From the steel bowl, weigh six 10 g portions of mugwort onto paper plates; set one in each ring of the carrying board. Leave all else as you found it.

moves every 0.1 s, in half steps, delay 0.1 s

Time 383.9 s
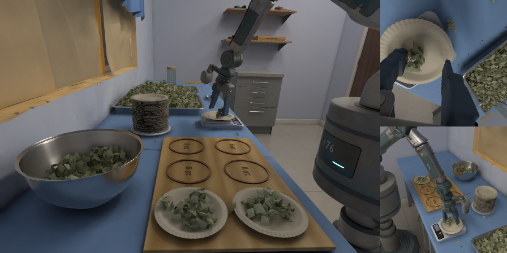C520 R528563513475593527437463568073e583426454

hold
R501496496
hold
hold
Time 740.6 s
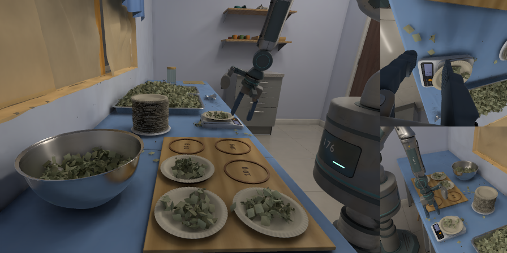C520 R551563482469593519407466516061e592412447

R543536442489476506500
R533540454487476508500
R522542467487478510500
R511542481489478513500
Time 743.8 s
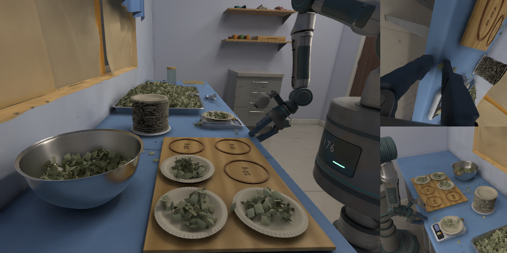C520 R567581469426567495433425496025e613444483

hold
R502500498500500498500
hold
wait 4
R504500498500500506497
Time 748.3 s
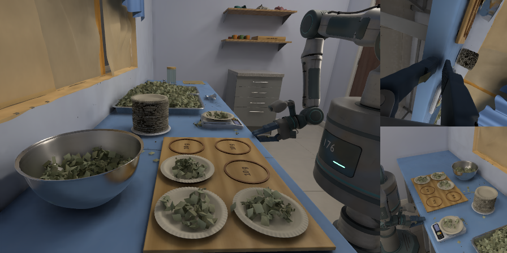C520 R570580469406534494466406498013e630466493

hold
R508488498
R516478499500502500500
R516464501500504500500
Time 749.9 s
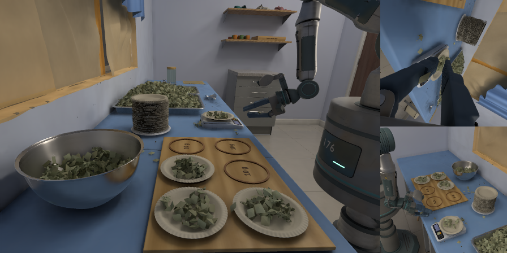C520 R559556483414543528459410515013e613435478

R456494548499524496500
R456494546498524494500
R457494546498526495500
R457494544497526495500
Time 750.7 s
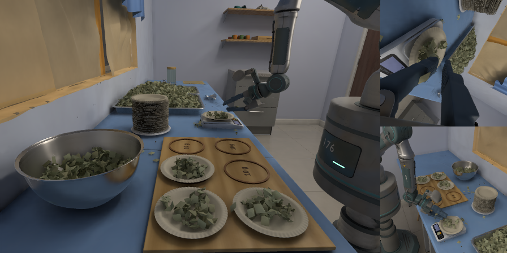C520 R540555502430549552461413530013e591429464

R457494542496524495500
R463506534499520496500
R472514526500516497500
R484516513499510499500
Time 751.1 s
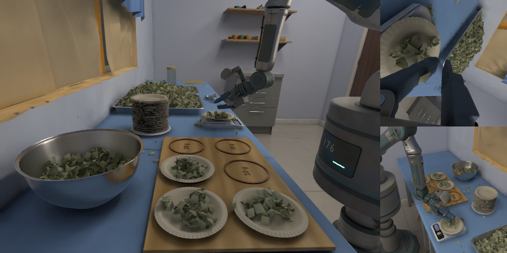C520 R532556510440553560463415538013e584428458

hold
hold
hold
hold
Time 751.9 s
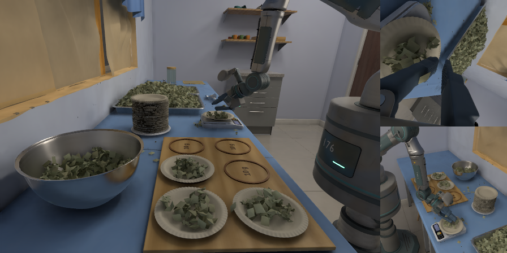C520 R530557511442554561464416540013e582430457

R499498501472500474500
R499502501472500474508
R497504500472500474500
R499504501471500473503
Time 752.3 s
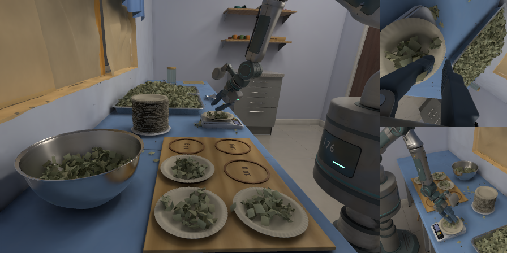C520 R530558512453573550451432554022e584424454

R497502500470498473500
R500504503472500474503
R503508503473500473500
R500508500472500474500
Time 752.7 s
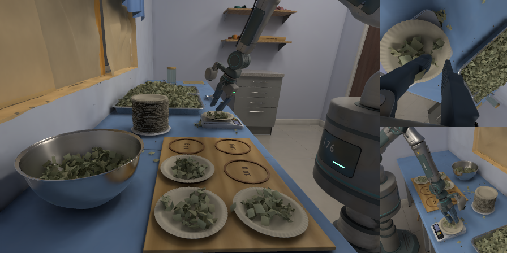C520 R529560513468589534440453565028e585422453

R496508499469500474500
R499508499472500477500
R500504500482500484500
R503500497493500493503
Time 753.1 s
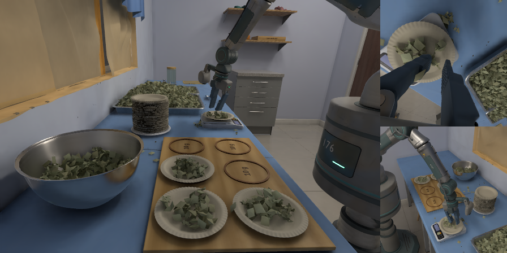C520 R528562513484597516434478571028e583428456

R503496497
hold
hold
hold
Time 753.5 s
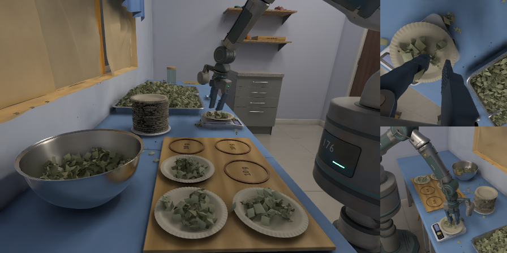C520 R528562513486598515433480572031e582429456

hold
hold
R491498510496500496520
R480502522490500491540
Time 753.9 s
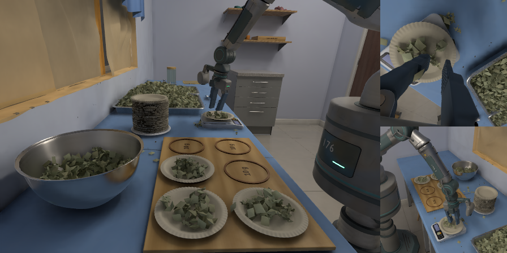C520 R528562513486598514433480572031e582429456

R473508529485500486500
R474514528485500486528
R478514524490500491500
R484512518
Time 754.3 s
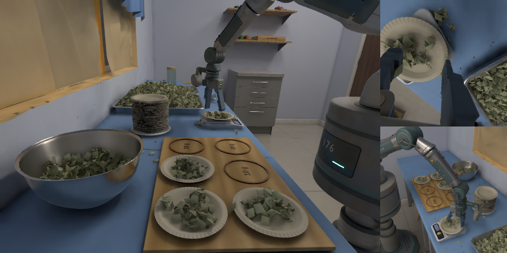C520 R523565519495600505432493573080e578439461

R492506509499500499500
hold
hold
hold
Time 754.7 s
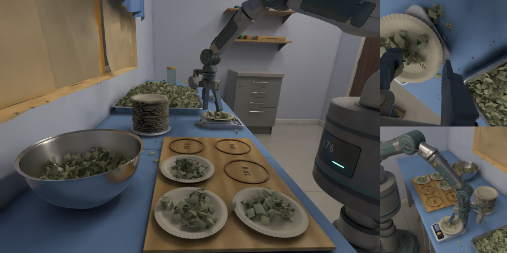C520 R521567521497600503432496573080e576445463

R501496499
hold
R496496504
R485494516
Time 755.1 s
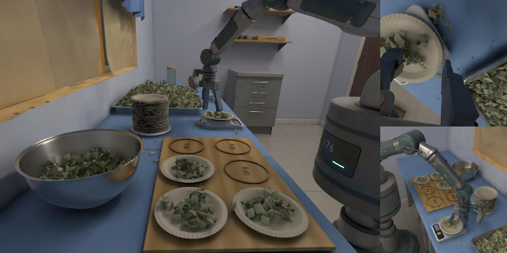C520 R521566521497600503432495573080e576445463

R488494513
R518494481
R541494456
R534492463
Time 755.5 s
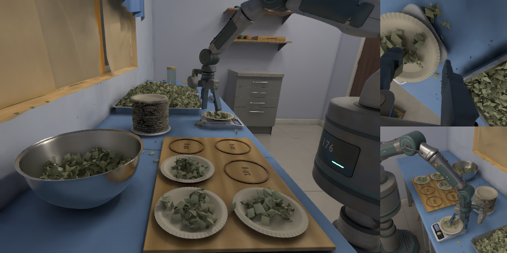C520 R521566520497600503432496573080e576446463

R508496494
R483500522
R474500528
R484498518
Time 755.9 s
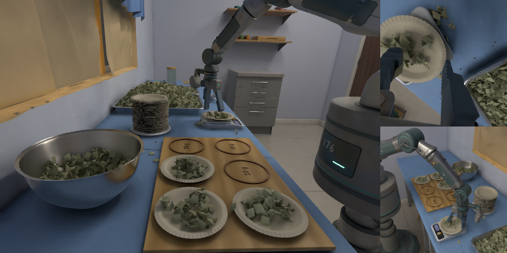C520 R522566520497600503432495573080e577443462

R496496504
hold
hold
R507484493510500509489
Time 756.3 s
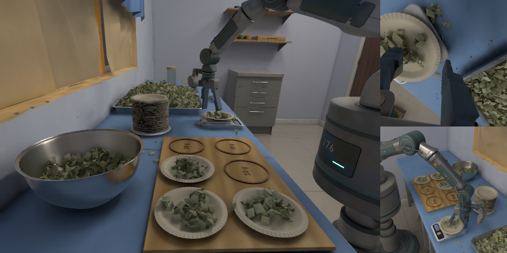C520 R520566522497600503432495573080e576446463

R514470485519500518478
R520458478524500522500
R520460478524500522473
R518462481522500520500
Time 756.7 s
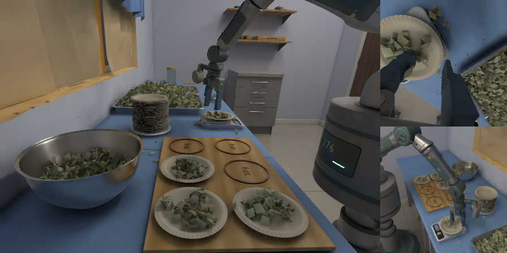C520 R523561519485598515434479572053e580435459

R518462481522500520488
R518460481522500520500
R513460477522498520500
R476456464515492514500
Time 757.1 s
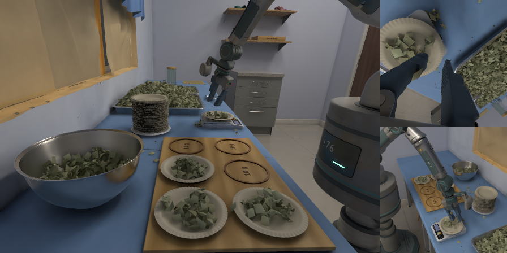C520 R526553516471591530438458567035e585422453

R434456447506486505500
R408454437501482501500
R407454431500482500503
R411454427500480500500
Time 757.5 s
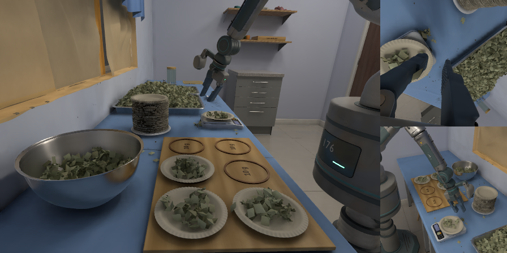C520 R513545505464588532434452558035e584417445

R413456422500480500504
R415462417500480503500
R416470415498480501500
R418480411497480500500
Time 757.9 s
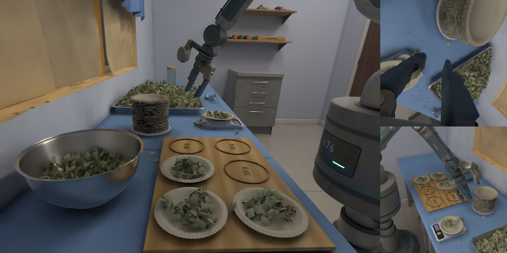C520 R496538490460588527427452549039e579414436

R420488407499480498500
R425492403499480498500
R428494401499480498503
R431496398496480497500
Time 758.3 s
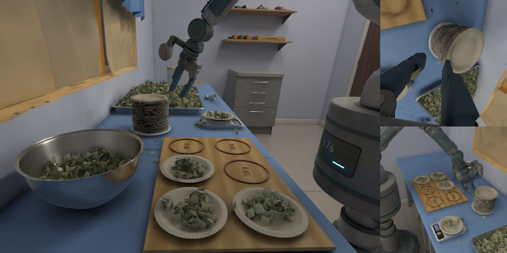C520 R480536471459589521420454539039e573416428

R435498396496480497505
R438498394497480497500
R442496392499480498500
R446496390499482498500
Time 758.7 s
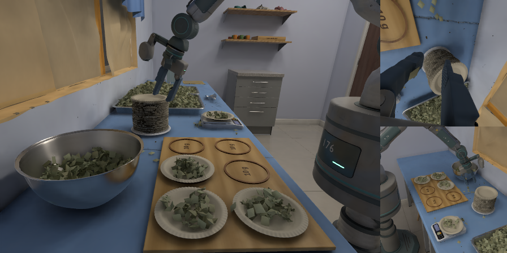C520 R467536451459590514414457528044e566419420

R450496388497482499500
R453496387498480499500
R457498387499480496503
R461498384499482496500
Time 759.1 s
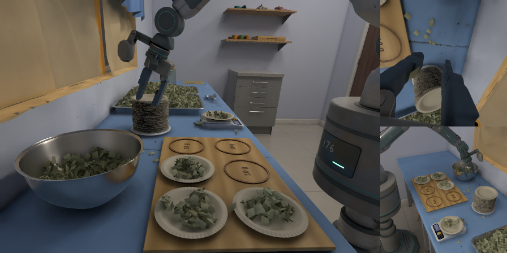C520 R456536429459591508411459517044e561422410

R463496383498482498500
R470496381498480498500
R474496382500480498500
R476496380500482498500
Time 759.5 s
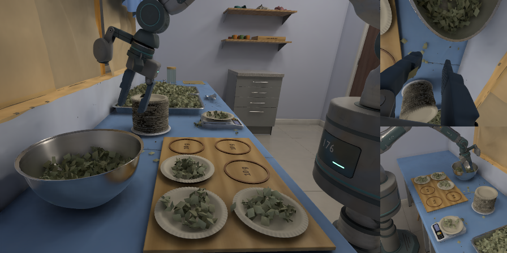C520 R449536405461592502408461505047e556426401

R480498379498482498503
R484498380498482498500
R487504380500482496500
R491514381500482496500
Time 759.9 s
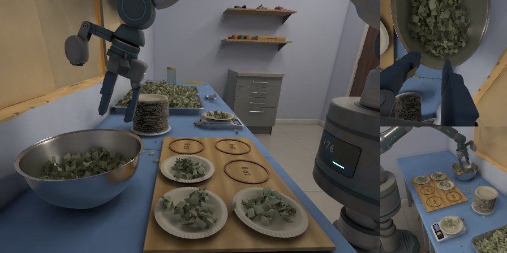C520 R445536381463593498407463494050e553430390

R496520389498484496500
R499516430498490498500
hold
R502496500
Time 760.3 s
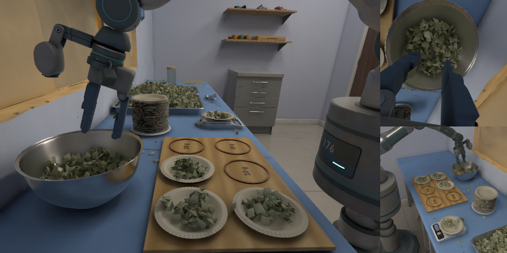C520 R444540363466594495407466486050e551436380

hold
hold
hold
R502498502
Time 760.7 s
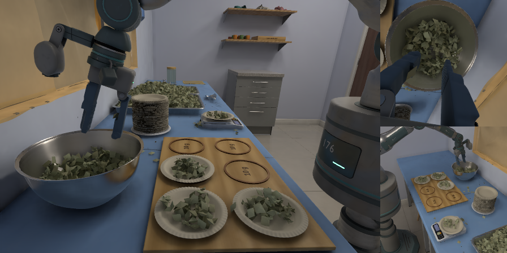C520 R444539363466594494407465486050e551436380

R501498504
hold
hold
hold
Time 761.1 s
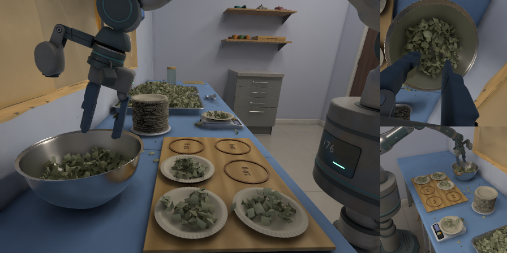C520 R444539363466594494407465486050e550436381

R469510491498492512512
R434524480496484524524
R413538473493480531500
R414538472491482533520
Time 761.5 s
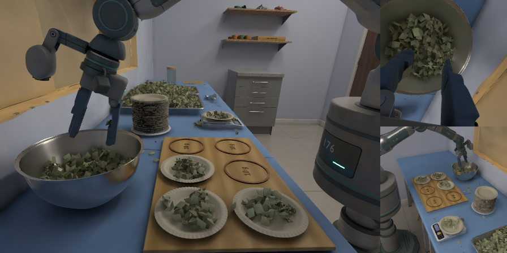C520 R435543361458590490412457480072e548441380

R426544476491484531500
R439556479493486527500
R462568489495490517500
R483572494497494510500
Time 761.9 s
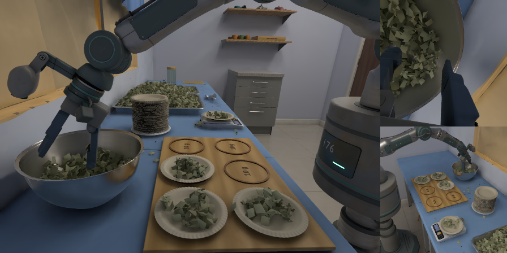C520 R421553356444580481424441474082e542456381

R498570499
R504568501499500502483
R504546501
R506524502499500502466
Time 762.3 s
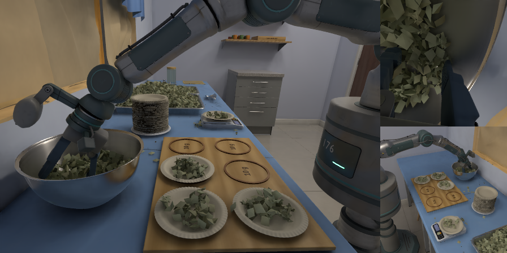C520 R420567356442579479425439474082e540468381

R509510503
R513514505500500500467
R516518503500500500500
R520518505500500500479
